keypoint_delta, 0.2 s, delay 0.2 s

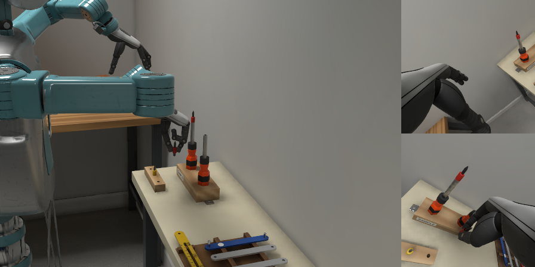R -54 566 1348, -1 100 -1, 100 1 1, 0, tips 15 36 124, 16 57 126, 6 44 66. L -213 413 1617, 0 100 0, -94 0 -33, 96, tips 15 12 123, 21 -106 124, 4 -106 125. Base. Camera 705, 1 36 93, 100 -3 0

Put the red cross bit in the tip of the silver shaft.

R564424487501499501501499499t502513496i502487495m500501498 L500500500 B500500500
